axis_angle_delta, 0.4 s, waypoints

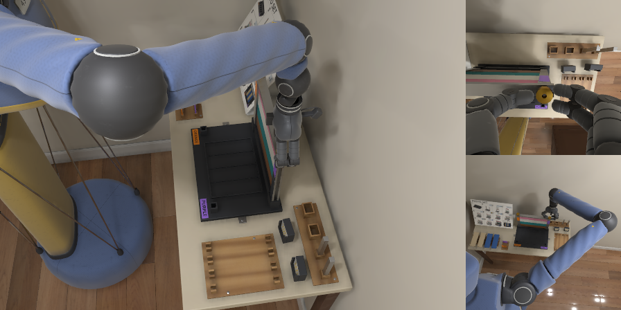R 733 -451 1149, 0 0 -100, -12 -99 0, 31, tips 0 -28 159, 15 25 160, -15 26 160. Base. Camera 455 -1074 2066, 13 57 -81, 97 -22 0

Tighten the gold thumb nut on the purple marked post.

position: 0.0 -0.1 0.0; rotation: 0.00 0.00 1.00 38.1; thumb: 0.0 0.0 0.0; index: 0.0 0.0 0.0; middle: 0.0 0.0 0.0
